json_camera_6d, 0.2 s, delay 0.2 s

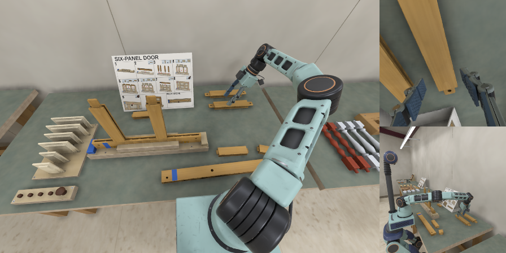R 227 -167 857, -43 57 70, 8 80 -60, 66. Base. Camera 646, 0 -61 -79
{"arm": {"position": [0.227, -0.167, 0.857], "rotation": [0.901, 0.203, 0.384, 0.077, 0.795, -0.601], "gripper": 0.066}, "base": [0.000, 0.000, 0.000]}

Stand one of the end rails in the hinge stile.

{"arm": {"position": [0.226, -0.158, 0.868], "rotation": [0.901, 0.202, 0.384, 0.078, 0.795, -0.601], "gripper": 0.067}, "base": [0.000, 0.000, 0.000]}
